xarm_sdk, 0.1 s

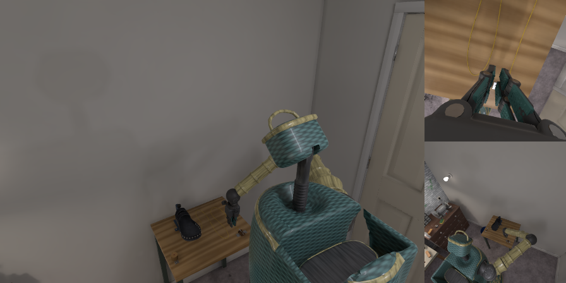R 672 -69 85, 11 1 -99, 6 -100 0, 12. Camera -470 522 1313, 82 -35 -45, -42 -91 -5
arm.set_servo_cartesian([671.6, -69.1, 85.2, 179.9, -6.4, 3.7])
arm.set_gripper_position(91)

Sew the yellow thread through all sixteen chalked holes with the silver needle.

arm.set_servo_cartesian([672.7, -87.4, 68.0, 180.0, -6.3, 3.6])
